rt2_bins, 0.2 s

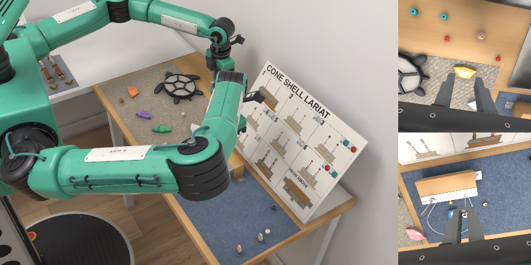R 587 -210 149, 0 -1 -100, 11 -99 1, 11. L 712 84 116, 0 -1 -100, 9 -100 1, 32. Base. Camera 148 -953 1025, 31 65 -70, 91 -42 1

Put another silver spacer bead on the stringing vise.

0 128 128 128 128 128 128 254 146 158 119 128 128 128 181 128 128 128
